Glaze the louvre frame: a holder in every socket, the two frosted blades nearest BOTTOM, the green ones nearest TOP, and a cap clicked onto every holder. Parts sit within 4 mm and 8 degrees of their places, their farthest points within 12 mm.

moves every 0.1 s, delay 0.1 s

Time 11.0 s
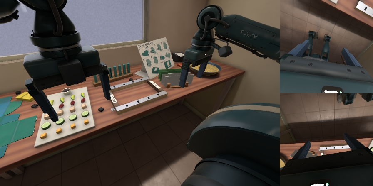C536 R548564355500600501420501440110e604531309 L462551304500600500580500560110e407506255

hold
B502501499
B509504498
B518508497
B527513495
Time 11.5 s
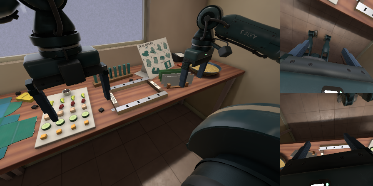C536 R548564355500600501420500440110e604531309 L462550304500600501580500560110e407507255

B535517492
B542520491
B549523490
B554526489
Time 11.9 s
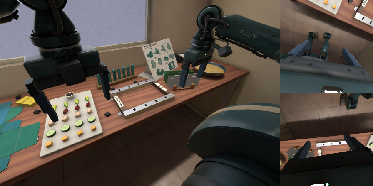C536 R548564355500600501420501440110e606531308 L462550304500600500580500560110e409506254

B558527487
B561528487
B563529486
B564530486
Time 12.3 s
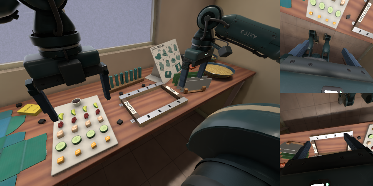C536 R548564355500600501420501440110e607531307 L462551304500600500580500560110e410506253

B563530487
B560528488
B556526488
B552524489
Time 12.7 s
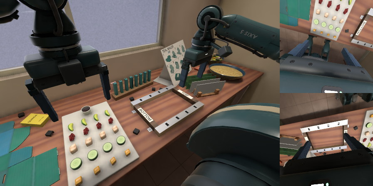C536 R548564355500600501420501440110e607531307 L462551304500600500580500560110e410506253

B546522490
B539519491
B532515493
B524511495
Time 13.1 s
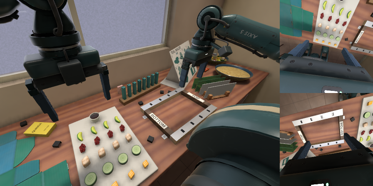C536 R548564355500600501420501440110e606531308 L462551304500600500580500560110e409506254

B515507497
hold
hold
hold
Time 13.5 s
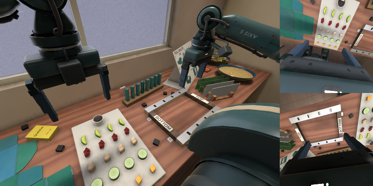C536 R548564355500600501420501440110e604531309 L462551304500600500580500560110e407506255

hold
hold
hold
hold
L493502495500499500500
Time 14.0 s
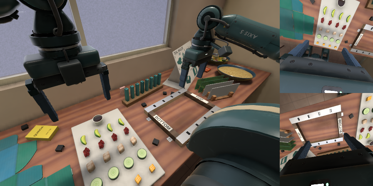C536 R548564355500600501420501440110e604531309 L462551304500600500580500560110e407506255

L484504488
L473506480500498500500
R499500500500501500460 L465507473500497500500
R494502504500504500460e496506508 L460509469500496500500
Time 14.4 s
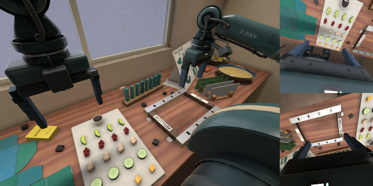C536 R548564355500600501420501440110e604531309 L456552300500600501579500561110e400508251

R488504507500507500460e490515518 L461509469500496500500
R488505508500507500460e489525521 L472507479499497500500
R492504506500505500460 L485504489
R494503505500505500460 L492502494
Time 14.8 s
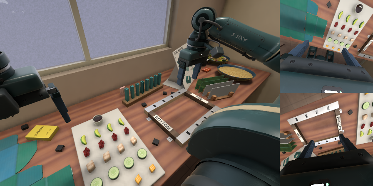C536 R545565357500600501415500447078e601537314 L441556288500600501576499565110e387511237

R495504504500505500466e491517511 L493501494
R494503504500505500500e494506507 L492501494500499500500e499501497
R494502504500504500500e495501506 L492502494e496500491
R493502505500504500500e494503506 L492502494500499500500
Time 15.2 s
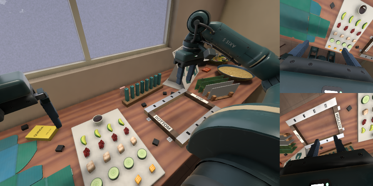C536 R542567359500600501411500454038e597544320 L437557285500600500575500566110e384513233

R493503504500504500500e494504507 L492502494
R493503504500505500500e495503507 L492502494500499500500
R494502504500505500500e495501506 L493502494
R491503506500506500500 L490502493500499500500
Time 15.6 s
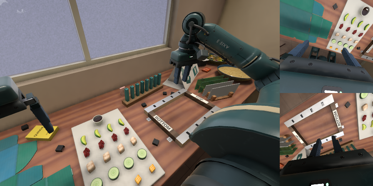C536 R539568361500600501409500459035e595545322 L434558283500600500574500567110e382513230

R478509515500515500500e482507518 L478505484500498500500
R464514524500525500500e470510526 L464508473500497500500
R456516528500529500500e462507529 L457510468500496500500
R456517528500530500500e462500526 L457510467499496500500
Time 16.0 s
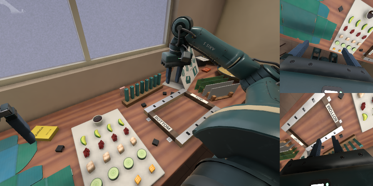C536 R530571367500600500402500480035e587548329 L425560276500600501572499569110e376517219

R457517529501530500500e463496522 L458509468499496500500
R457516530501530500500e460499520 L458510467500496501500
R456516529501530500500e455503519 L457510467500496501500
R456517529501530500500e453505516 L458510467499496500500
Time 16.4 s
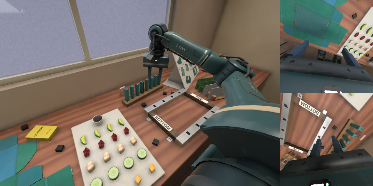C536 R511578379500600500403500524035e571548339 L406564262500600501568499573110e372525197

R457518529500530500500e451503513 L458510468499496500500
R458517529500530500500 L457510468500496500500
R463516525501526500500 L457509468500496501500
R471516519501520501500 L458509468500496501500
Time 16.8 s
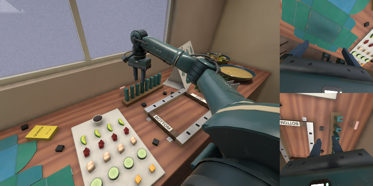C536 R493585391501600500422501563035e549548345 L388568248501600500564499577110e373534177

R482516512501512501500 L459509469500496500500
R492514506501506501500 L462509471499497500500
R498510502 L470507477499498501500
R500506501 L480504485500498501500
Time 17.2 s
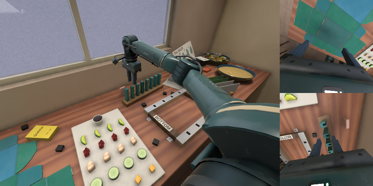C536 R484591397500600500437500577035e538550346 L371572235501600500560499580110e378540164

R500503501500500500500 L490501493
R500501500
hold
hold
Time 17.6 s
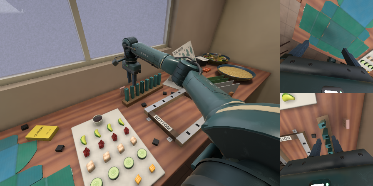C536 R484593397500600501437499578035e539550346 L365573230500600500558500581110e380542161

L500500500
hold
R500504499
R500511497500502500500
R500520497500503500500
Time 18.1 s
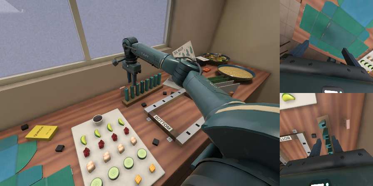C536 R484594397500600501437499578035e539551346 L365573231500600500558500581110e380542161

R500528499
R500530500
R500524500
R500514500
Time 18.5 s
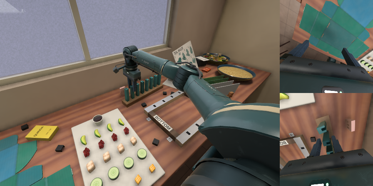C536 R484604396500600501439499579035e540555345 L365573230500600500558500581110e380541161

R500506500
hold
hold
R500500500500500500465
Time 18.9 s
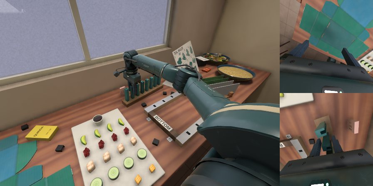C536 R484608396500600501439499579035e540557345 L365573230500600500558500581110e380542161

hold
hold
hold
hold
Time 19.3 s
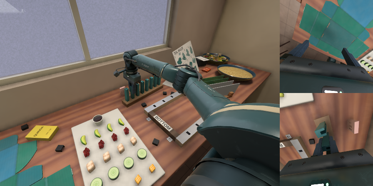C536 R484608396500600501439499579020e540557345 L365573230500600500558500581110e380542161

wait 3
R500491500
R500482500
R500473500
R501470499
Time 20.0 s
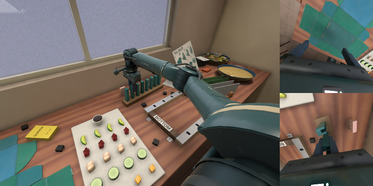C536 R484604396500600501439499579020e540555345 L365573230500600500558500581110e380541161

R509473494
R519482487
R532491479499500500500
R541495473
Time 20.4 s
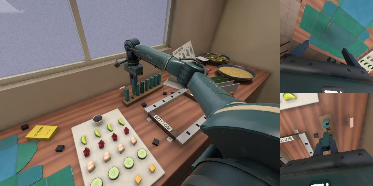C536 R488593394500600501439499579020e545552345 L365573231500600500558500581110e380541161

R545496470
R546497469
R546498469
R545497469499501500500
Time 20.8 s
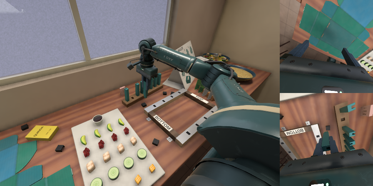C536 R506591382500600501439499579020e568552340 L365573231500600500558500581110e380541161

R546497469
R546497469
R546497469
R546497469
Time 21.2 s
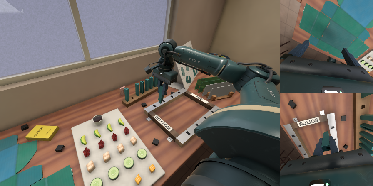C536 R526590369500600501440499580020e589548328 L365573230500600500558500581110e380542161

R545497470499501500500
R545497470
R546496470
R545497470e525479446
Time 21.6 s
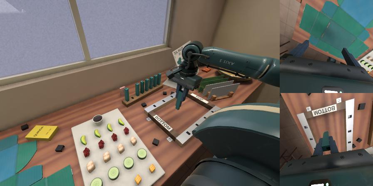C536 R545588356500600501440500580020e605539309 L365573230500600500558500581110e380541161

R541499472e519485449
R535502476e513489456
R523506485500501500500
R511509493
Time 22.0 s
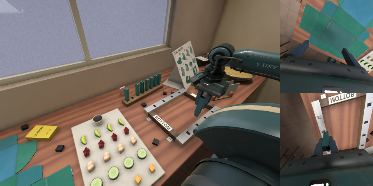C536 R564588343500600500440500580020e614531285 L365573231500600500558500581110e380541161

R504508498
R502505500
hold
hold
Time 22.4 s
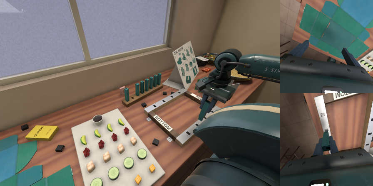C536 R566591342500600501440500580020e614531284 L365573230500600500558500581110e380541161

hold
R500509500
R500518501
R500524501
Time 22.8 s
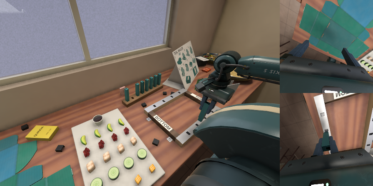C536 R566594342500600500440500580020e614531284 L365573231500600500558500581110e380542161

R500524501
R500522500
R500518500
R500516499
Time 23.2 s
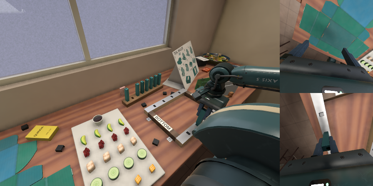C536 R566603343500600501440500580020e613531286 L365573231500600500558500581110e380542161

R500516499
R500513500
R500510500
R500510500500500500500
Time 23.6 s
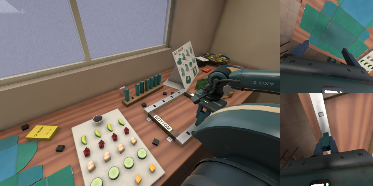C536 R566606343500600501440499580020e613530287 L365574231500600500558500581110e380542161

hold
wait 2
R500506500500500500515
R500503500
R500502500e500503500
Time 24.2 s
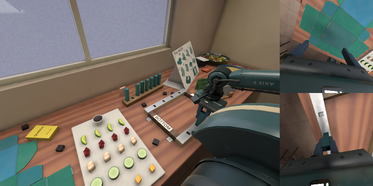C536 R566607343500600501440500580029e613530287 L365573230500600500558500581110e380542161

R500497500e501502498
R500496499e500502499
R500496500
R500490500
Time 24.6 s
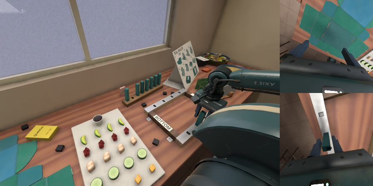C536 R566606342501600501440500580035e613531286 L365573231500600500558500581110e380541161

R500481500
R499471500
R497468501
R487475507499499500500
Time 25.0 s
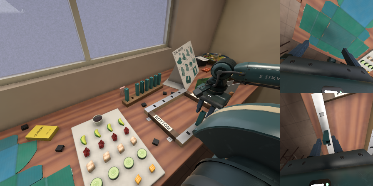C536 R566597343501600501441499580035e614531285 L365573231500600500558500581110e380541161

R475486514499498500500
R463494521500497500500
R455497524500497500500
R451498526500497500500
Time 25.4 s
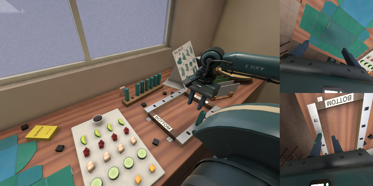C536 R554591349500600501438499579035e611533295 L365573230500600500558500581110e380541161

R451499526500497500500
R451499526500497500500
R451498526500497500500
R450498526500497500500e457520542
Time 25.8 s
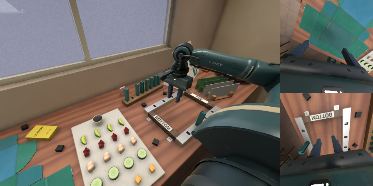C536 R533590360500600500435500576035e599543318 L365573230500600500558500581110e380541161

R451499526501497500500e454514537
R451499526501497500500
R451499526501497500500
R451498526500497500500
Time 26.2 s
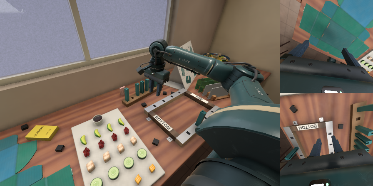C536 R512589371500600500432500573035e579551334 L365573230500600500558500581110e380541161

R451498526500497500500
R451498526501497500500
R452499525501497500500
R455501524501497501500
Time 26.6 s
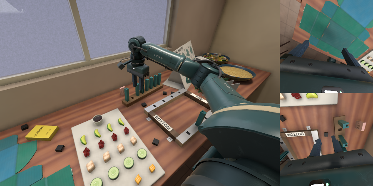C536 R491589382501600499429501570035e556552344 L365573231500600500558500581110e380541161

R462504521
R476507514
R489510507501499500500
R497509503
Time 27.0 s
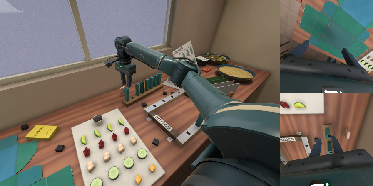C536 R477591389500600500427501569035e537551346 L365573231500600500558500581110e380541161

R499506501
R500503501
hold
hold
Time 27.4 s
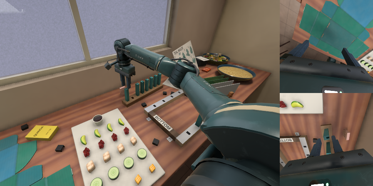C536 R476593390500600500427500568035e536552346 L365573231500600500558500581110e380541161

hold
R500507500
R500516500500500501500
R500526500
R500530501
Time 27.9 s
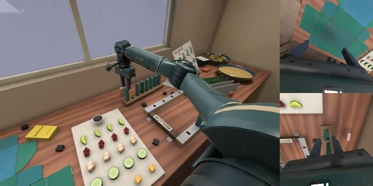C536 R477596390500600500427500568035e537553345 L365573231500600500558500581110e380541161

R500526500
R500518500
R500509500
hold
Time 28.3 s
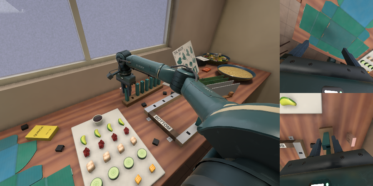C536 R477607390500600500427500568035e537558345 L365573230500600500558500581110e380541161

hold
R500500500500500500465
hold
hold
